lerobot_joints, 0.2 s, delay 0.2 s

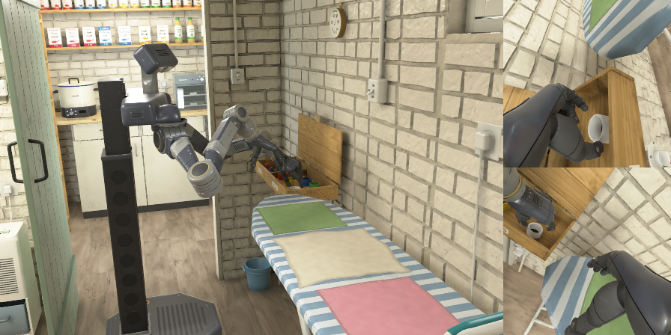R joints 70 76 -60 123 66 -96 41, 423 -265 177, 0 0 -100, 100 0 0, 96, tips 15 -12 123, 21 106 124, 4 106 125, -13 107 122, -28 104 102. L joints 3 54 -55 76 33 -61 -14, 588 -94 46, 36 6 -93, -46 88 -12, 37, tips 15 -11 124, 15 -83 125, 6 -44 74, -10 -40 66, -21 -39 59. Torso joints 498. Base. Camera -20 -1925 651, 22 94 -26, 97 -23 -3
{"right_j1.pos": 70.3, "right_j2.pos": 76.1, "right_j3.pos": -60.2, "right_j4.pos": 123.3, "right_j5.pos": 66.4, "right_j6.pos": -96.0, "right_j7.pos": 40.9, "right_grip.pos": 100, "right_thumb_x.pos": 14.9, "right_thumb_y.pos": -12.0, "right_thumb_z.pos": 123.1, "right_index_x.pos": 21.1, "right_index_y.pos": 105.6, "right_index_z.pos": 124.2, "right_middle_x.pos": 3.9, "right_middle_y.pos": 106.3, "right_middle_z.pos": 125.3, "right_ring_x.pos": -12.5, "right_ring_y.pos": 106.7, "right_ring_z.pos": 121.6, "right_little_x.pos": -28.1, "right_little_y.pos": 104.4, "right_little_z.pos": 102.2, "left_j1.pos": 2.7, "left_j2.pos": 54.3, "left_j3.pos": -54.6, "left_j4.pos": 75.8, "left_j5.pos": 33.2, "left_j6.pos": -61.1, "left_j7.pos": -13.7, "left_grip.pos": 39, "left_thumb_x.pos": 15.2, "left_thumb_y.pos": -11.0, "left_thumb_z.pos": 124.4, "left_index_x.pos": 14.8, "left_index_y.pos": -82.8, "left_index_z.pos": 125.5, "left_middle_x.pos": 6.4, "left_middle_y.pos": -43.7, "left_middle_z.pos": 73.9, "left_ring_x.pos": -10.2, "left_ring_y.pos": -40.1, "left_ring_z.pos": 66.1, "left_little_x.pos": -21.4, "left_little_y.pos": -38.9, "left_little_z.pos": 59.3, "t1.pos": 497.8, "forward.pos": 0.0, "left.pos": 0.0, "turn_left.pos": 0.0}

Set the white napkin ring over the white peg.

{"right_j1.pos": 70.4, "right_j2.pos": 76.1, "right_j3.pos": -60.2, "right_j4.pos": 123.3, "right_j5.pos": 66.5, "right_j6.pos": -95.9, "right_j7.pos": 40.9, "right_grip.pos": 100, "right_thumb_x.pos": 14.9, "right_thumb_y.pos": -12.0, "right_thumb_z.pos": 123.1, "right_index_x.pos": 21.1, "right_index_y.pos": 105.6, "right_index_z.pos": 124.3, "right_middle_x.pos": 3.9, "right_middle_y.pos": 106.3, "right_middle_z.pos": 125.3, "right_ring_x.pos": -12.6, "right_ring_y.pos": 106.7, "right_ring_z.pos": 121.6, "right_little_x.pos": -28.2, "right_little_y.pos": 104.3, "right_little_z.pos": 102.2, "left_j1.pos": 2.8, "left_j2.pos": 52.1, "left_j3.pos": -55.2, "left_j4.pos": 74.7, "left_j5.pos": 32.0, "left_j6.pos": -58.6, "left_j7.pos": -14.3, "left_grip.pos": 39, "left_thumb_x.pos": 14.4, "left_thumb_y.pos": -11.1, "left_thumb_z.pos": 124.4, "left_index_x.pos": 14.8, "left_index_y.pos": -82.4, "left_index_z.pos": 125.5, "left_middle_x.pos": 6.4, "left_middle_y.pos": -43.8, "left_middle_z.pos": 74.0, "left_ring_x.pos": -10.2, "left_ring_y.pos": -40.3, "left_ring_z.pos": 65.7, "left_little_x.pos": -21.4, "left_little_y.pos": -39.1, "left_little_z.pos": 58.7, "t1.pos": 497.8, "forward.pos": 0.0, "left.pos": 0.1, "turn_left.pos": 0.0}
